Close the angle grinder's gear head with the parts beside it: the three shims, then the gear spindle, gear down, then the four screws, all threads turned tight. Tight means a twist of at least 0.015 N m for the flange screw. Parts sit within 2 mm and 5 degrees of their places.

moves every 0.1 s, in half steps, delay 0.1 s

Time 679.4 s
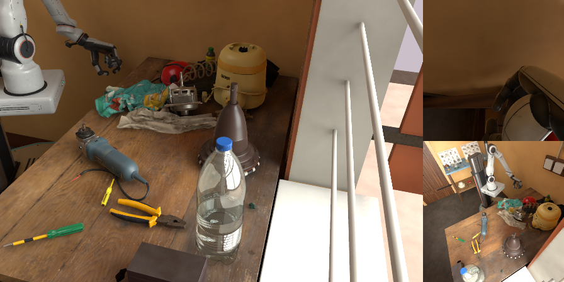C535 R385708687535584458578498563006t524547654i525587656m509562605r486557594l470556584e319564640

R500538498e499540498
R499538498e499540498
R499540498e498542500
R500538500e500540500
R500540500e500540500
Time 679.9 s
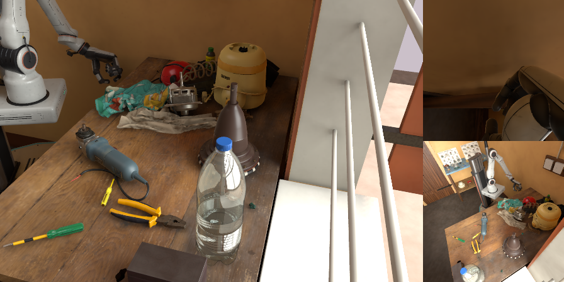C535 R385719687535584458578498563006t524547654i525587656m509562605r486557594l470556584e319575640

R500540498e500540500
R500534498e497538495
R500528498e495538486
R500518498e494528488
R500510498e497514495
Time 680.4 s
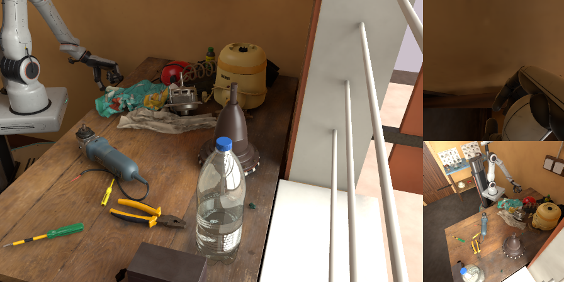C535 R385728686535584458578498563006t524547654i525587656m509562605r486557594l470556584e318585638

hold
hold
R512472493501508502500
R527442482503516505500
R541412475504522507500
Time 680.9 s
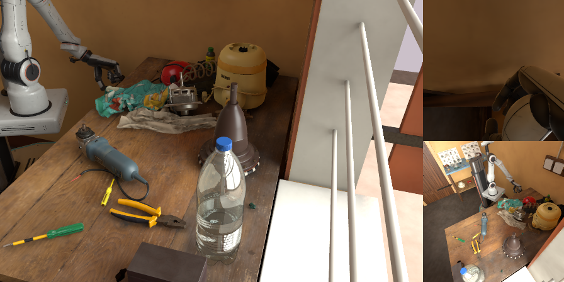C535 R388722685531585457581499558006t524547654i525587656m509562605r486557594l470556584e316585632

R552394469506526512500
R559386468509526514500
R561388469512524517500
R562390471516520520500
R564398472520518521500
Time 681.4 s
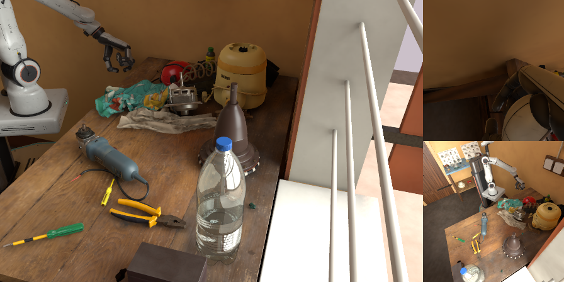C535 R402693677509592463592507540006t524547654i525587656m509562605r486557594l470556584e306584616

R576410464521514517500
R589426455520506513500
R597454446519498508500
R602478442520492503500
R593496446519488498500
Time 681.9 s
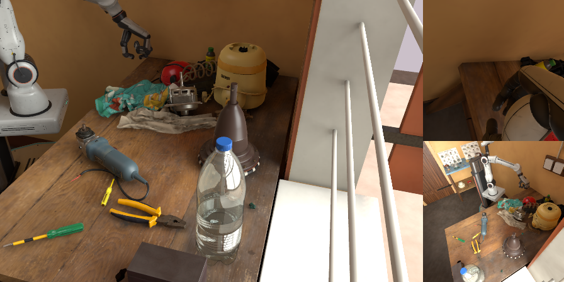C535 R426677666495598482591512539006t524547654i525587656m509562605r486557594l470556584e310584620

R585502452519488496500
R571508461520488494500
R557510468518490494500
R540516477514492495500
R526520486509496496500
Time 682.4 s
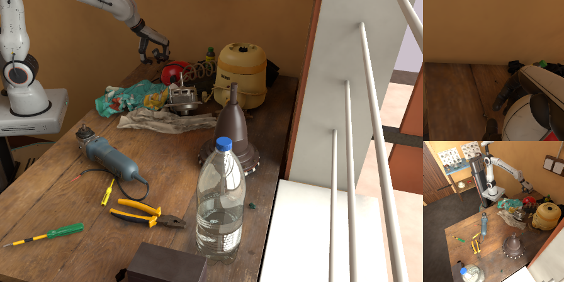C535 R445679657498600498587502550006t524547654i525587656m509562605r486557594l470556584e322585622

R512514494505498497500
hold
hold
R498500500
hold
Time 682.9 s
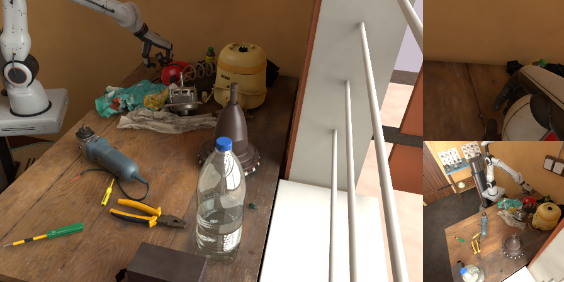C535 R447681656500600500586500551006t524547654i525587656m509562605r486557594l470556584e324585622

hold
R498500500
R498502501
hold
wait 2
R496510509500492500500
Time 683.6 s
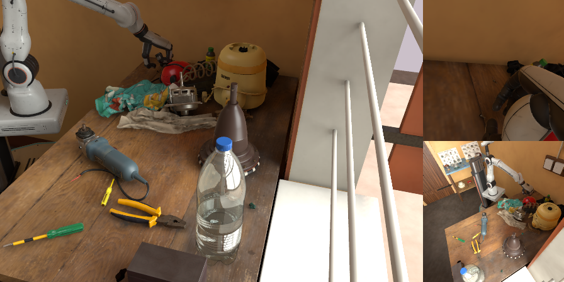C535 R446681657500600500586500551006t524547654i525587656m509562605r486557594l470556584e324585622

R491522521500486500500
R492528519500488500500
R495526511502492499500
R497516505
R498504501500498500500
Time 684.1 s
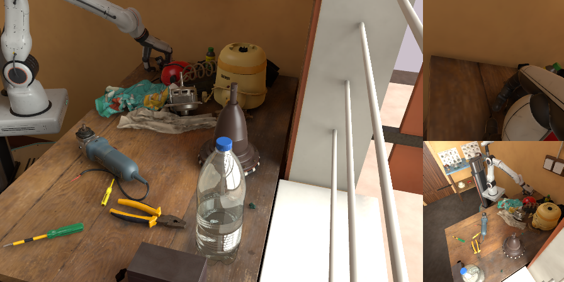C535 R445688661500600500581500558006t524547654i525587656m509562605r486557594l470556584e327585623

hold
hold
R500498498
hold
hold
R500498498
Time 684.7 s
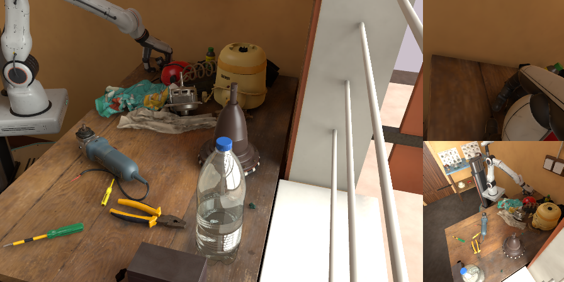C535 R445688661500600500581500559006t524547654i525587656m509562605r486557594l470556584e327585623

hold
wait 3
R498500500
R498504500
R498504500
R498504500
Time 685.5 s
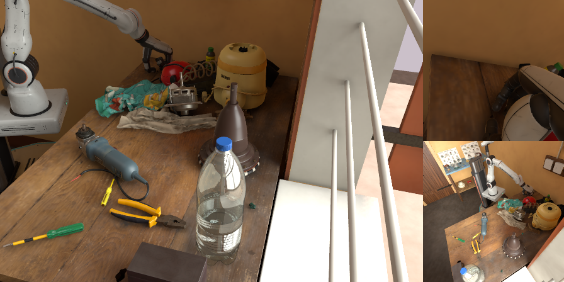C535 R445688660500600500581500558006t524547654i525587656m509562605r486557594l470556584e327585623

R498504500
R498498500
Ri500500501
hold
hold
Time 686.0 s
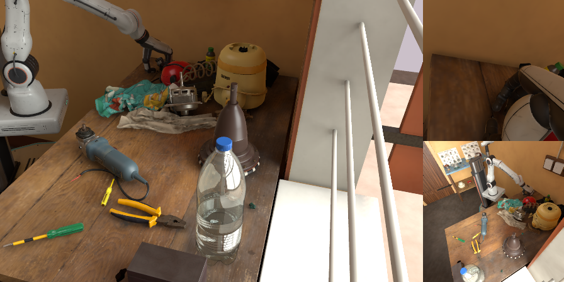C535 R445688661500600500581500558006t524547654i525587657m509562605r486557594l470556584e327585623

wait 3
Rt500505500i500496500
hold
R499500498i500496500
Rt500503500i501496500
Ri501496500
Rt500503500i500496500
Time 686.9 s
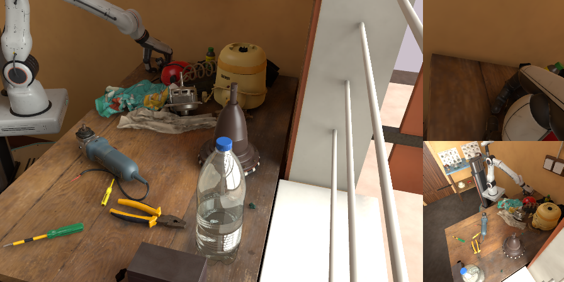C535 R445688660500600500581500559000t525553654i526581656m509562605r486557594l470556584e327585623

Rt500503500i500496500
Rt500504500i500496500
Rt500504500i500496500
Rt500499500i500499500
Rt500501498i500498498m500500498r500500498l500500498
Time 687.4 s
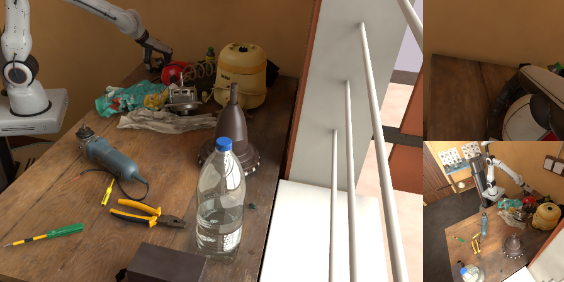C535 R445688660500600500581500558000t524556655i526577657m509562605r486557594l470556584e327585623

R500502500t501502498i501497498m500499495r500500496l500500496
Rt501504498r500500496
Rm500500495r500500496l501501496
Rm500500495r500500496l501501496
Rm500500496r500500496
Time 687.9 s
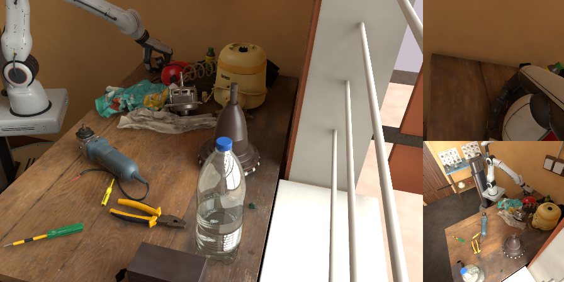C535 R445688660500600500581500559000t525555654i527577656m509562598r486557588l470557578e328585623

Rm500500496r500501496l500501497
R498492500500496500500
R498480500500488500500m500501497r499501497l500501498
R496476499502474500500
R494484501502460500500t500503499i500497499m500501498r499502498l500501499
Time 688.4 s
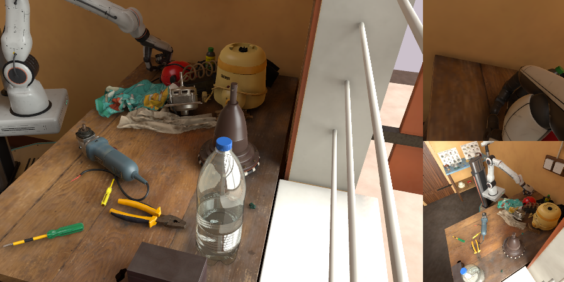C535 R445685661500600500574500567000t525555654i527577656m509562593r486558583l470558575e328586623

R494494501502450500500
R494498501501442502500
R494498501501438502500
R493498503501434502500
R491498502501434502500
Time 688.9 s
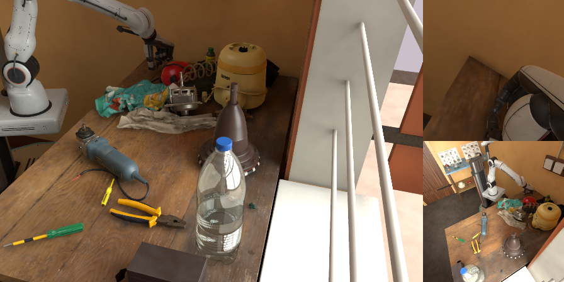C535 R443684661501600500528500596000t524555655i526577656m509563592r485559582l469559574e341589622

R492498500501434502500
R494498501501434504500
R493500503501434504500
R493502503499438504500
R493502503499444504500
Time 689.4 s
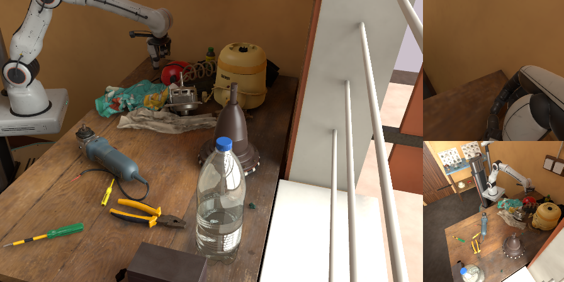C535 R442684662502600500467500594000t524555655i526577656m509563592r485559582l469559574e357597624

R493508503499456504500
R496516501499472504500
R496516499499486504500
hold
hold
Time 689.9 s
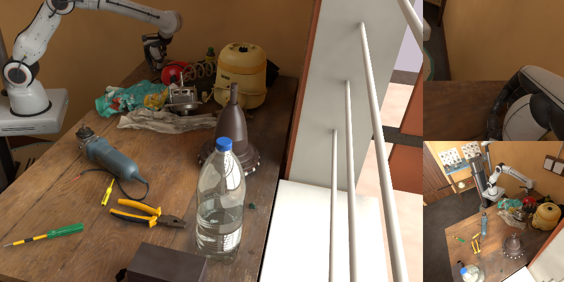C535 R441687662500600500445500584000t524555655i526577656m509563592r485559582l469559574e363602626

hold
hold
hold
R498498500
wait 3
R498500500
R498502500
R498504500
R498504500
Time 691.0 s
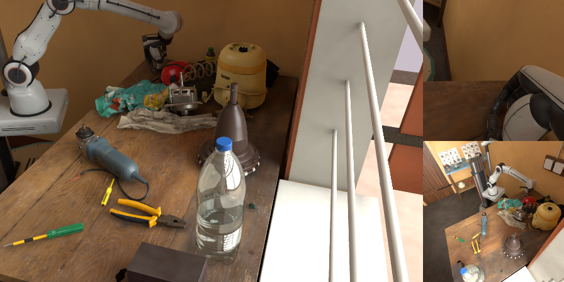C535 R441687663500600500445500584000t524555655i526577656m509563592r485559582l469559574e364602626

R498504500
hold
R498502500
R499504498
R498498500
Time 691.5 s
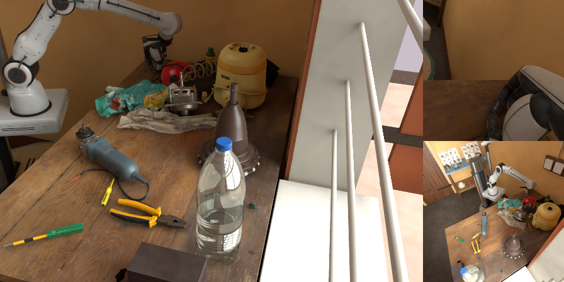C535 R440688663500600500445500584000t524555654i526577656m509563592r485559582l469559574e364602626

hold
hold
hold
hold
hold
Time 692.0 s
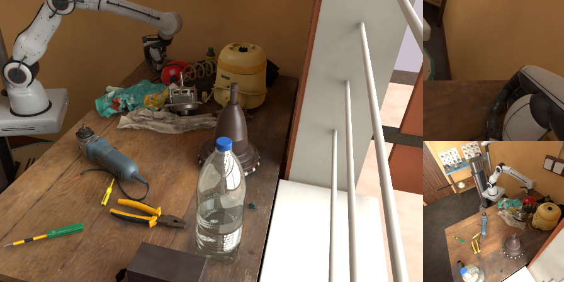C535 R440688663500600500445500584000t524555655i526577656m509563592r485559582l469559574e364602626

R499498498t501503499i500498499
Rt500501500i500499500
Rt500499500i500501500
Rt500498500
Rt500497500i500502500
Rt500495500i499506500m500500503r500499503l500499502
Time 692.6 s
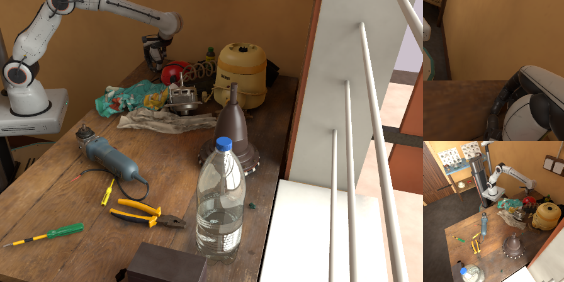C535 R440688663500600500445500584000t524554655i526577657m509563592r485559582l469559574e364602626

Rt500494500i499508500m500501505r500498506l500498505
Rm500500506r500499505l500499505
Rm499501506r500500505l500501504
Rm500500503r500501504l501500502
Rm500500503r500500503l501500502
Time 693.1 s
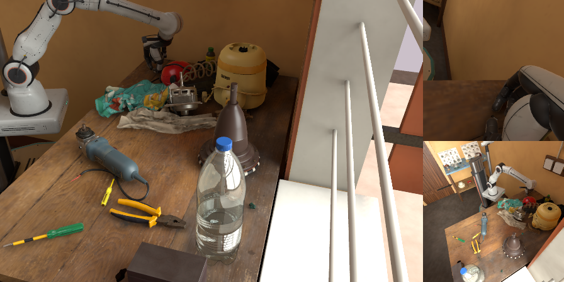C535 R440688663500600500445500584006t524548655i525586657m509563599r486558589l469558580e364602626

Rm500500503r500500503l500500502
Rl500499502
Rm500500503r500499502
Rl501499501
R498496500500502500500m500499502l501499501
R498482500500510500500m500499502l501499501
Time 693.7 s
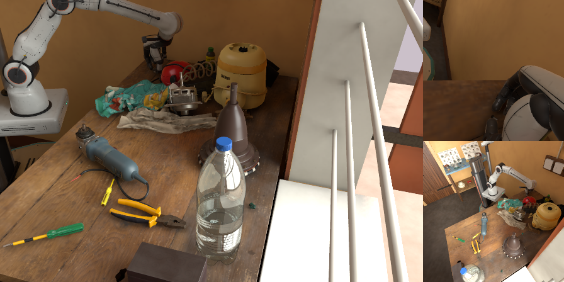C535 R440688663500600500446500584006t524547655i525586657m509563604r486557593l469556583e363602626

R499468498498524501500
R497470497497542503500
R495484497499558504500
R495492495499566504500
R495494495500568502500
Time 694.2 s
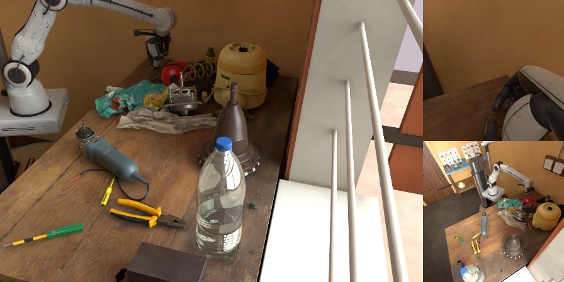C535 R440683662496600499480500598005t524547655i525586657m509562605r486557594l470555584e353595623

R495494497501568502500
R493494496501568502500
R493496494501570502500
R493496494502568500500
R493494494502566500500
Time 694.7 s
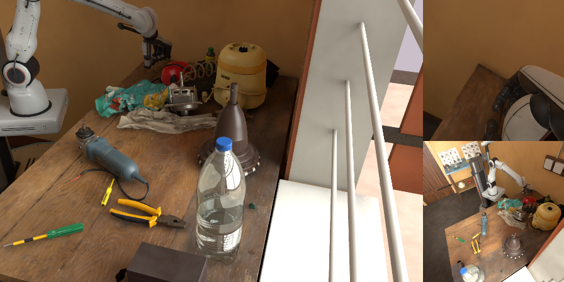C535 R439682661491599504544501590005t524547655i525586657m509562605r486557594l470555584e335587622

R493494496502564500500
R493496496502560500500
R493496496502556500500
R495496497502550499500
R495496497500546498500
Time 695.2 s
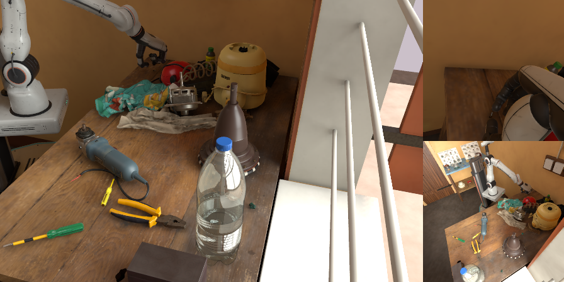C535 R437681661492599512586501551005t524547655i525586657m509562605r486557594l470555584e319584621

R495498497500542500500
R494498499500538500500
R495498497500534500500
R495496497500532498500
R494498499500530498500
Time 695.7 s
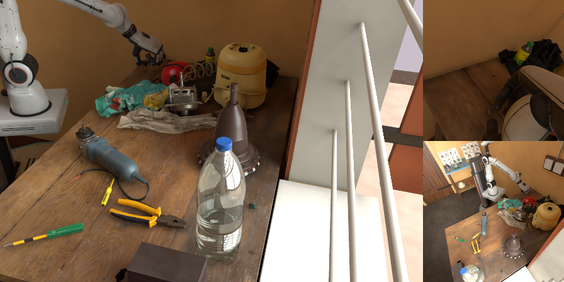C535 R436681660497599517599501515005t524547655i525586657m509562605r486557594l470555584e311584620

R496498499500530500500
R496498499502530500500
R497498497502530500500
R495498497500532500500
R494498499500534498500
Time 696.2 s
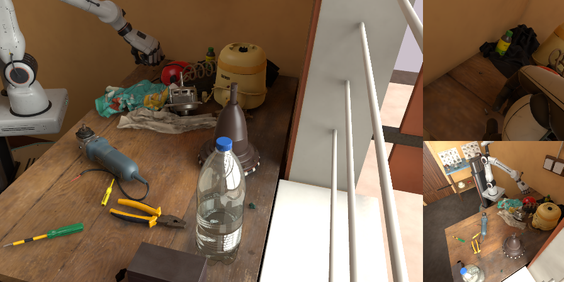C535 R436680660502598520599501486005t524547655i525586657m509562605r486557594l470555584e308584620

R494498499500538498500
R494498499500542500500
R494498499502548499500
R494498499503554497500
R494498499500560498500
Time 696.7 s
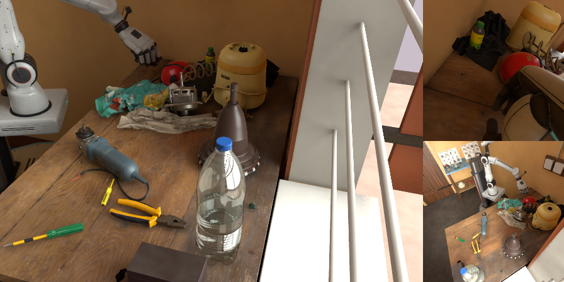C535 R435680660512597520585500447005t524547655i525586657m509562605r486557594l470555584e309584620

R494500499500560498500
R494510499500546498500
R496516499500530500500
R498512500500516500500
hold
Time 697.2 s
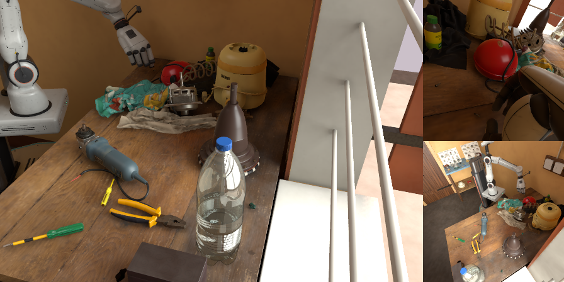C535 R434682659522596515555500417005t524547655i525586657m509562605r486557594l470555584e316584624

R499500498500500502500
hold
hold
R515508508500496500500
R528516513500492500500
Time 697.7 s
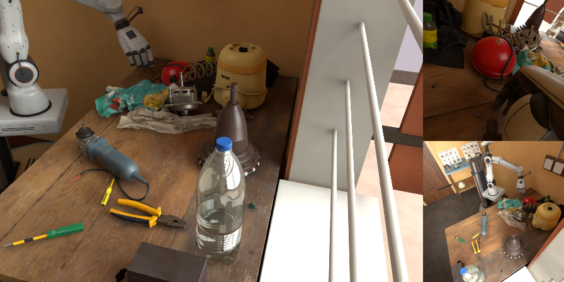C535 R434682659522597514555500417005t524547655i525586657m509562605r486557594l470555584e318584625

R524522510500492500500
R513520505
R504514501500498500500
R500504498
hold
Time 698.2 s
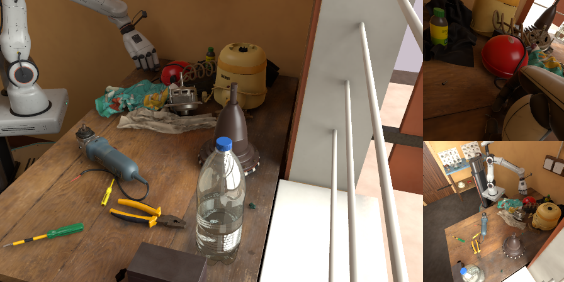C535 R439687662520597515559500419005t524547655i525586657m509562605r486557594l470555584e322585627

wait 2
R498500500
R498504500
R500504498
R500504498
R500504498
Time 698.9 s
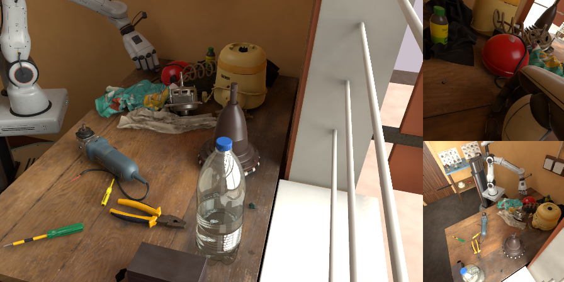C535 R439688661521597515559500419005t524547655i525586657m509562605r486557594l470555584e322585627

R498506500
R498504500
R500498498
R500498498
hold
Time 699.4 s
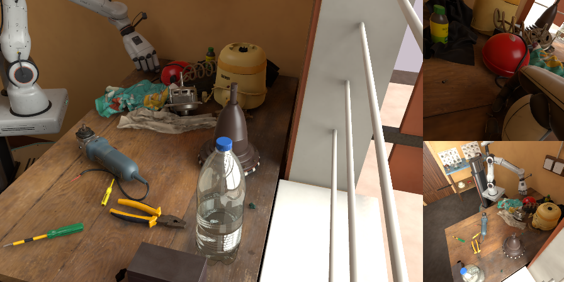C535 R439689661521597515559500419005t524548655i525586657m509562605r486557594l470555584e322585628

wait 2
Rt500499500
Rt500501500i500498500
Rt500504500i500495500
hold
Rt500504500i501495500
R498500500t500503500i501495500
Rt500503500i501495500
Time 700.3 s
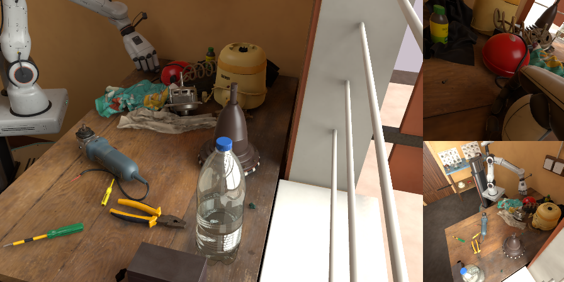C535 R439689661521597515559500419000t524552654i526580657m509562605r486557594l470555584e322585628

R499502498t500503500i500495500
Rt500503500i500496500
Rt500499500i500499500
Rt500501499i500498498m500500498r500500498l500500498
Rt500502499i500497498m500499495r500500496l501501496
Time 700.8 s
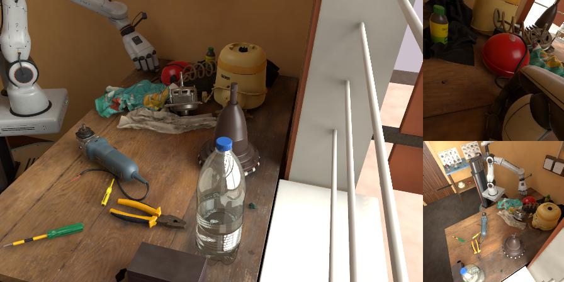C535 R439689661521597515559500419000t525554654i526576657m509562605r486557594l470555584e322585628

Rt500503499r500500496
Rm500500495r500500496l501501496
Rt500503499m500500495r500500496l501501497
Rm500500496r500501496l500501497
Rm500500496r500501496l500501497
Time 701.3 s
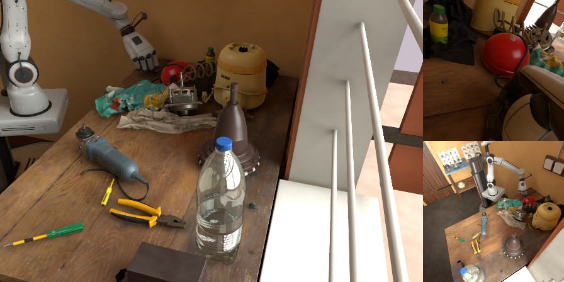C535 R439689661521597515559500419000t525554654i526575656m510561597r486557587l470557578e322585628

R498498500m500500496r500501496l500501497
R498494500
R500490500m500502498r500502498
R500488498t500502499i500499499m499502500r499502500
R500492498m499501502r499501501l500499502
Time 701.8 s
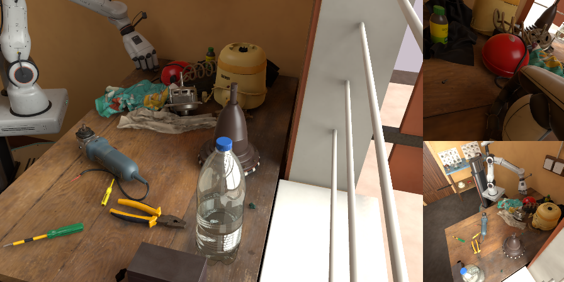C535 R439688662521597515559500419000t524555654i526575656m510563592r486559582l470558575e322585627

Rm500500503r500500502
Ri500498500r500499502l501499502
hold
hold
Rm500500501r500500501l500500501
